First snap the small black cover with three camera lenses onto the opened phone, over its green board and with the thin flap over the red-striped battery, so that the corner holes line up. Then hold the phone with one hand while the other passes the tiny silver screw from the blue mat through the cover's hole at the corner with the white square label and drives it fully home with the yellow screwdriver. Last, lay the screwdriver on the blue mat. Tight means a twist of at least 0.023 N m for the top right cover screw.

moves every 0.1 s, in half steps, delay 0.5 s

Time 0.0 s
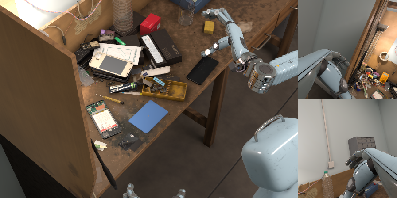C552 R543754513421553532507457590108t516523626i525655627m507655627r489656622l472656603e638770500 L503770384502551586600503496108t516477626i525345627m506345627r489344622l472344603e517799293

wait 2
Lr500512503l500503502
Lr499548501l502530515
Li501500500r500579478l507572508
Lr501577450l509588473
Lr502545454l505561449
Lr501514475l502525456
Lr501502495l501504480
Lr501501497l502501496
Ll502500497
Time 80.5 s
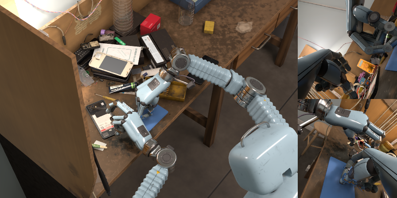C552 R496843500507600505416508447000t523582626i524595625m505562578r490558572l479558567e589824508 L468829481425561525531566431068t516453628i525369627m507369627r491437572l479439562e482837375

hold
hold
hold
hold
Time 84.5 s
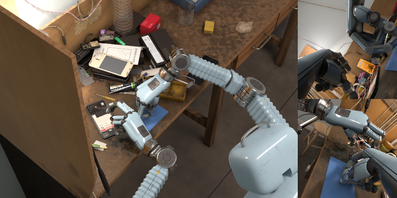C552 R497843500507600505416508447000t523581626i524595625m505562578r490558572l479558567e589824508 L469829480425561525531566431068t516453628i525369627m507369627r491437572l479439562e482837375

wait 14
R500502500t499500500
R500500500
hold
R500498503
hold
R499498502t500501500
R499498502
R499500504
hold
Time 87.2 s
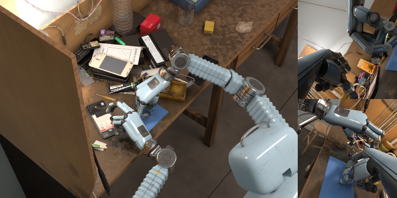C552 R496842501507600505416508447000t523581626i524594625m505562578r490558572l479558567e589823508 L468829481425561525531566431068t516453628i525369627m507369627r491437572l479439562e482837375

R504500498
hold
R503498497
R502500494 Le499492502
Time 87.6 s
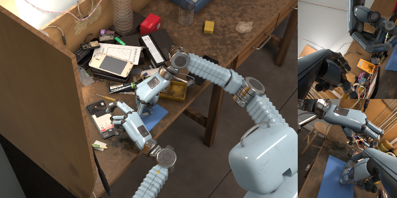C552 R496842502507600505416508447000t523581626i524594625m505562578r490558572l479558567e589823508 L468829481425561525531566431068t516453628i525369627m507369627r491437572l479439562e482837375

R502500494
R501498496
R501498496
hold
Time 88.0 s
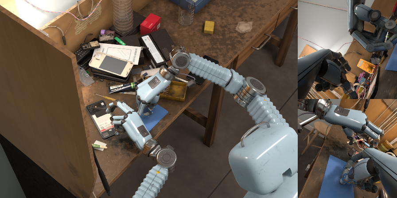C552 R497842502507600505416508447000t523581626i524594625m505562578r490558572l479558567e589823508 L468829481425561525531566431068t516453628i525369627m507369627r491437572l479439562e482837375

hold
hold
hold
hold
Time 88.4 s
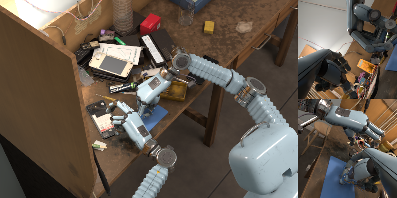C552 R497842501507600505416508447000t523581626i524594625m505562578r490558572l479558567e590824508 L468829481425561525531566431068t516453628i525369627m507369627r491437572l479439562e481836374

hold
hold
hold
R500498500
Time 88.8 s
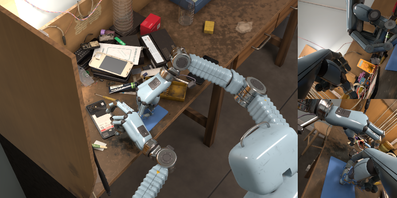C552 R497842500507600505416508447000t523581626i524594625m505562578r490558572l479558567e590824508 L468829480425561525531566431068t516453628i525369627m507369627r491437572l479439562e481836374

R500496500
R500494497500504500500
R499494494500510500500
R499496494500516500500
R499498494499520502500
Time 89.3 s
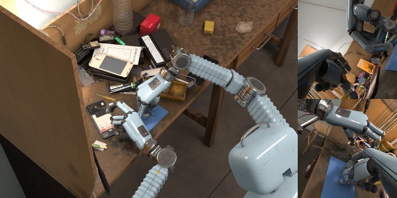C552 R497842501507600505416508447000t523581626i524594625m505562578r490558572l479558567e590824508 L468829480425561525531566431068t516453628i525369627m507369627r491437572l479439562e481836374

R499498494499520502500
R501500493499520502500
R501500493499520502500
R498500493499520502500e516494505
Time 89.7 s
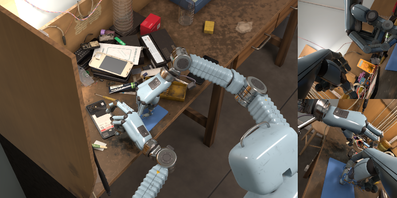C552 R497841500507600505413508451000t523581626i524594625m505562578r490558572l479558567e590823509 L468829480425561525531566431068t516453628i525369627m507369627r491437572l479439562e481836374

R499500494500516500500
R501500496502508501500
R500500497502504501500
hold
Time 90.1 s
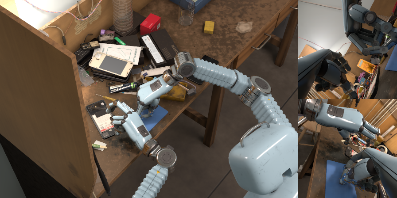C552 R497842499507600503406507466000t523581626i524594625m505562578r490558572l479558567e594824510 L468829481425561525531566431068t516453628i525369627m507369627r491437572l479439562e481836374

hold
R502500501
hold
R503500500
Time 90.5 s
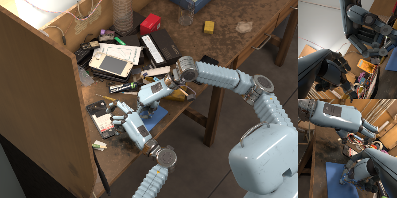C552 R496842497506600502403507475000t523581626i524594625m505562578r490558572l479558567e597823511 L468829481425561525531566431068t516453628i525369627m507369627r491437572l479439562e481836374

R503500500
hold
R500502500
hold
hold
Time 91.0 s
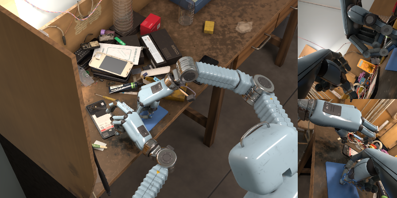C552 R496842498506600502403507476000t523581626i524594625m505562578r490558572l479558567e597823511 L468829481425561525531566431068t516453628i525369627m507369627r491437572l479439562e481836374

hold
R501502498
hold
R500504500
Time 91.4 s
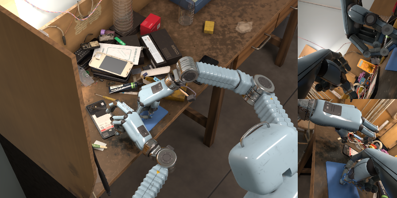C552 R497842498506600502403507476000t523581626i524594625m505562578r490558572l479558567e598823511 L468829481425561525531566431068t516453628i525369627m507369627r491437572l479439562e481836374

R500506500
hold
R500508500
R500510500
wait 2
Ri500498500
hold
R500508500t501500500
R500506500
R500504500
R501502498t500501500
R501500498t499501500
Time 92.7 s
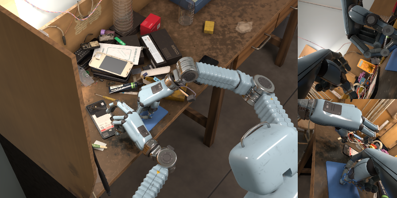C552 R497843498506600502403507476000t523581626i524594625m505562578r490558572l479558567e597824511 L469829480425561525531566431068t516453628i525369627m507369627r491437572l479439562e481836375

R501498498
R498498499501500496500
R498498499501500493500
R497498497502500491500
R498500499503500490500
R498498499503500493500
